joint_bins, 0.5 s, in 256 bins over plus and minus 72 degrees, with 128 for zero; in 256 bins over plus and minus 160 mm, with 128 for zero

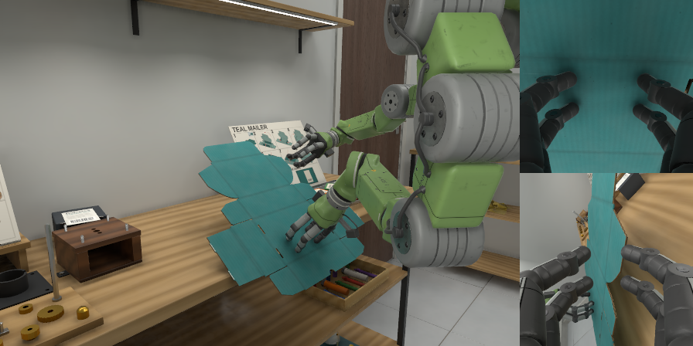R joints 25 47 27 2 119 -129 74, 636 -200 185, 12 96 -23, 67 -25 -70, 30, tips 18 -23 146, 18 23 147, -18 23 146, -18 -23 147. L joints -42 -36 46 92 -1 -86 -21, 436 13 16, 62 -1 -78, 0 100 -1, 60, tips 18 38 147, 18 -38 146, -18 -38 147, -18 38 146. Torso joints 718. Base. Camera -120 741 377, 68 -70 -20, -72 -70 -1

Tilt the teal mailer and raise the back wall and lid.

128 128 128 128 128 128 128 60 128 128 128 128 128 128 128 128 128 128 128 128 123 126 124 130 114 137 134 127 128 128 128 128 127 129 128 128 128 128 127 129 128 128 128 128
